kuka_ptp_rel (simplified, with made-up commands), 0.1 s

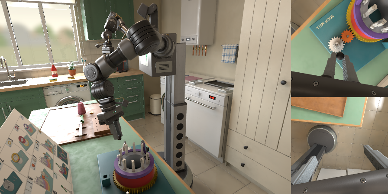R joints -38 146 61 137 -61 31 160, 372 -227 347, 0 0 -100, 50 -87 0, 110. L joints 109 58 -139 98 -73 3 80, 412 551 104, -19 21 -96, 72 70 1, 17. Torso joints 847. Base. Camera 451 1207 482, -24 -92 -31, -96 27 -4

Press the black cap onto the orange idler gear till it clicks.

R: PTP_REL {A1 -0.05, A2 0.01, A3 -0.04, A4 -0.07, A5 -0.01, A6 -0.02, A7 -0.08}
L: PTP_REL {A1 -1.70, A2 1.64, A3 0.87, A4 -0.93, A5 0.40, A6 -2.08, A7 -4.15}
L: GRIP(0.0)
